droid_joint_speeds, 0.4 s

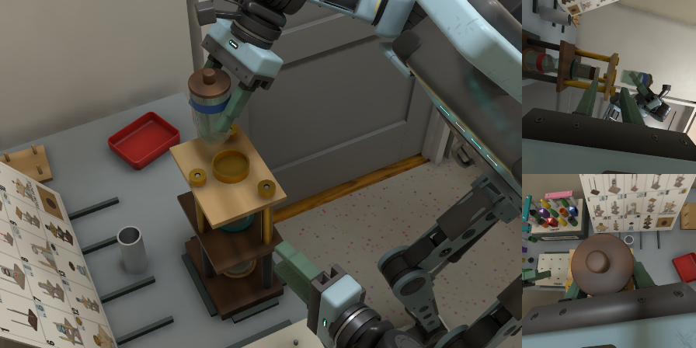R joints 141 38 -70 109 81 -95 57, 549 -144 371, 60 12 -79, 21 -98 0, 56. L joints 90 51 -55 112 132 -28 34, 536 71 265, 24 -97 0, -1 0 100, 36. Torso joints 313. Camera 793 544 1066, -28 -59 -75, -90 43 -1

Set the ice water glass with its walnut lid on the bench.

[-0.21, 0.51, -0.02, 0.00, -0.04, 0.25, -0.49, 0.56, -0.02, 0.00, 0.01, -0.01, 0.01, -0.01, -0.02, 0.67, 0.004]
